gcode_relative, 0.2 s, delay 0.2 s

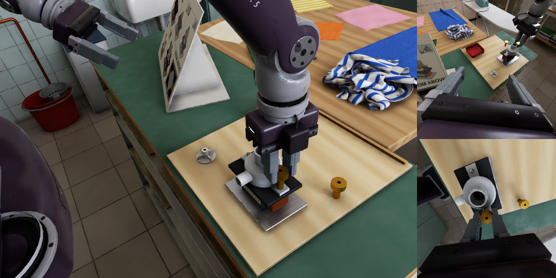R 445 -270 1006, 0 0 -100, 95 -31 0, 26. L 389 103 1147, 54 -63 -56, -80 -60 -8, 94. Base. Camera 166 -499 1393, 42 64 -65, 76 -63 -14

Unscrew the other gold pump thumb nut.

T1 G91 G1 X-0.5 Y-0.1 Z0.2 A0.1 B0.0 C23.9 S0.4
